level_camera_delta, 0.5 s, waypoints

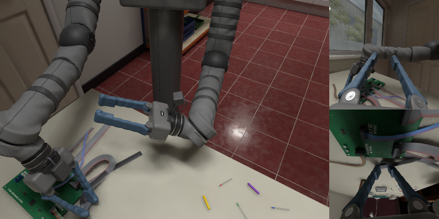R -203 572 226, 43 87 -24, 36 8 93, 22. L -149 375 375, -94 -35 -3, -6 10 99, 44. Camera 593, -1 71 70, 100 1 0

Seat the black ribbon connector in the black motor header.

R492317576540550514495 L536504530516483458500
